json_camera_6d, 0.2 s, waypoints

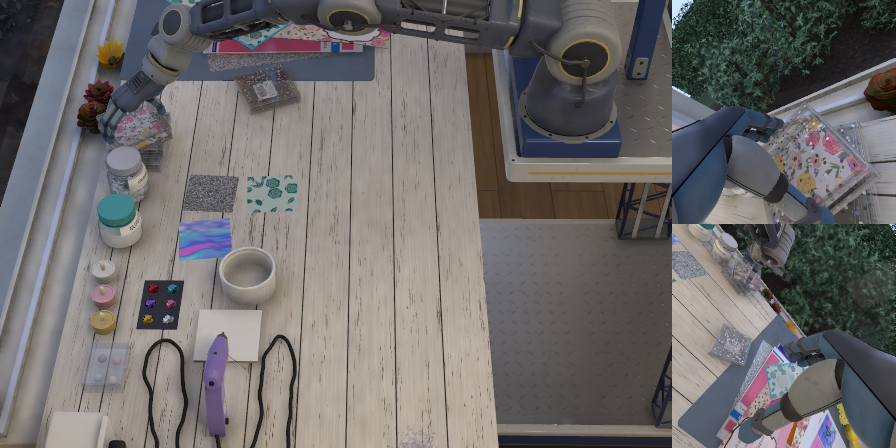R 22 -460 1978, 2 67 74, -100 -1 3, 81, tips 13 -10 103, 18 89 104, 3 90 105, -11 90 102. L -365 -181 1997, -10 64 76, 84 -36 41, 81, tips 13 19 99, 17 -90 104, 3 -90 105, -10 -90 102. Camera 1416, -2 -67 -74
{"right": {"position": [0.022, -0.460, 1.978], "rotation": [-0.024, 0.739, -0.674, -1.000, -0.006, 0.029], "gripper": 0.081, "thumb": [0.013, -0.010, 0.103], "index": [0.018, 0.089, 0.104], "middle": [0.003, 0.090, 0.105], "ring": [-0.011, 0.090, 0.102]}, "left": {"position": [-0.365, -0.181, 1.997], "rotation": [-0.540, -0.676, 0.502, 0.836, -0.361, 0.413], "gripper": 0.081, "thumb": [0.013, 0.019, 0.099], "index": [0.017, -0.090, 0.104], "middle": [0.003, -0.090, 0.105], "ring": [-0.010, -0.090, 0.102]}}

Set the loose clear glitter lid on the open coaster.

{"right": {"position": [0.022, -0.460, 1.978], "rotation": [-0.024, 0.739, -0.674, -1.000, -0.006, 0.028], "gripper": 0.081, "thumb": [0.013, -0.010, 0.103], "index": [0.018, 0.089, 0.104], "middle": [0.003, 0.090, 0.105], "ring": [-0.011, 0.090, 0.102]}, "left": {"position": [-0.365, -0.180, 2.000], "rotation": [-0.539, -0.678, 0.501, 0.836, -0.358, 0.415], "gripper": 0.081, "thumb": [0.012, 0.015, 0.101], "index": [0.017, -0.087, 0.104], "middle": [0.004, -0.088, 0.105], "ring": [-0.010, -0.087, 0.102]}}
